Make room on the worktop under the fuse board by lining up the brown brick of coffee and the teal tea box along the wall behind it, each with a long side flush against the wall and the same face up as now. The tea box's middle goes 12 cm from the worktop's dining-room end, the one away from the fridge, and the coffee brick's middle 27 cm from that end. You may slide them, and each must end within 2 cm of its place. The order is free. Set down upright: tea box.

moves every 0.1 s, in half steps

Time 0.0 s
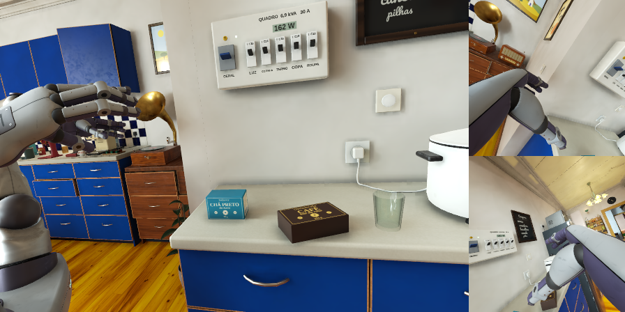C512 R445506353550526583575440473106t516488636i528615637m505616638r482616634 L392515466594533501497513401106t517512636i528385637m505384638r482384634

hold
R502506503502498503500t500506501i499494501m500494500r501494500
R508514509502496508500t500511501i499489501m500488500r501488500
R515528519503492514500t500512501i499487500m500488500r501488500
R521542529504490523500t500512500i499490500m500488500r501489500
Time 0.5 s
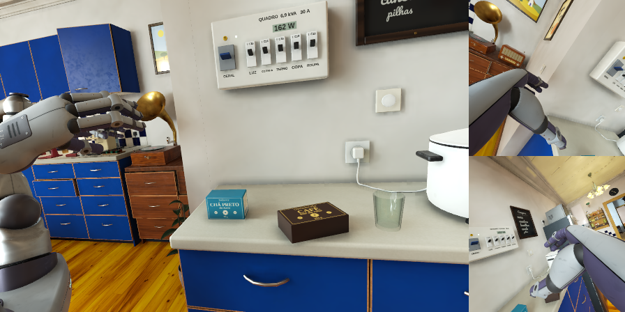C512 R447510356544527586581447475087t517500637i527602638m505604638r483604634 L392515466594533501497513401106t517512636i528385637m506384638r482384634

R528556537503488530500t500511500i499490500m500488500r501489500
R529562543500490532500t500503500i500498500m500499500r501494500
R534566547495492535500t500514500i499491500m500496500r501494500
R532566548491494533500t500503500i500498500m500496500r500497500
R535568549486496533500i500497500m500495500
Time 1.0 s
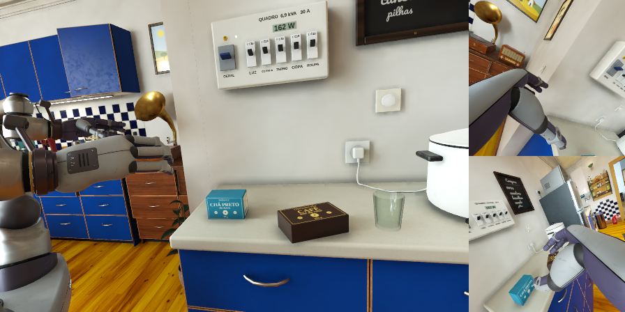C512 R455529369526541587595475484065t517512637i526593638m505594638r484594634 L392515466594533501496513401106t517512636i528385637m505384638r482384634

R534568552481500531500t500506499i500495499m500496499
R534570552477502529500t500499500i500499500m500499500
R534570552476504527500t500498500
R534568552474506524500i500502500
R531564551472508520500
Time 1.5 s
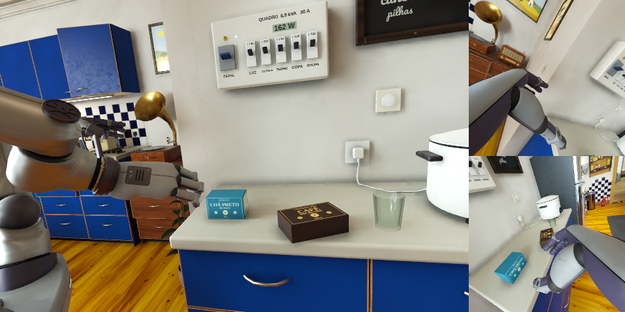C512 R463549383514564575599497484065t516511637i526592638m506593638r484593634 L392515466594533501497513401106t517512636i528385637m506384638r482384634

R531564551470508517500
R532566553468510513500
R532566553468512509500
R532566556467514507500
R530562557468512504500
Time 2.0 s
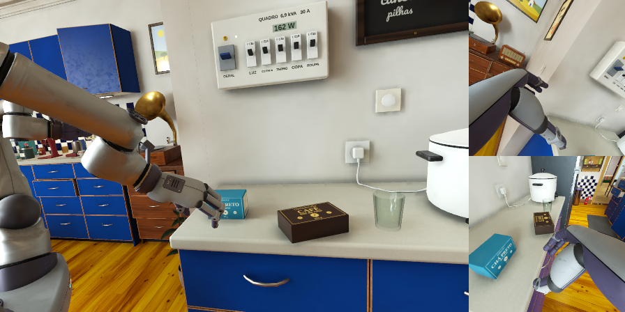C512 R472568397512585552596502474066t516511637i526592638m505593638r484593634 L392515466594533501497513401106t517512636i528385637m506384638r482384634

R529558559471512502500
R525546560477510497500
R522534563481508495500
R519522565488504495500
R515516567497500495500
